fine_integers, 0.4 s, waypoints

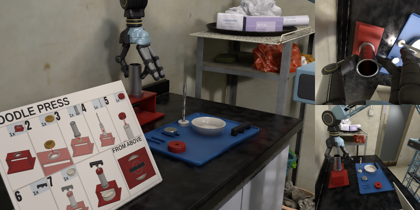R 877 17 188, -3 0 -100, -97 -26 3, 43, tips 0 -35 175, 30 98 175, 0 32 178, -30 105 172. Camera -167 1133 537, 61 -73 -30, -77 -64 1
87699,1701,18843,24791,-19058,-405,4345,0,-3513,17540,3034,9849,17533,0,3162,17805,-3034,10505,17220

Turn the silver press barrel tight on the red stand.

87774,1542,18879,22662,-21594,-434,2883,0,-1404,16952,3034,9838,17541,0,0,16605,-3034,10876,17002
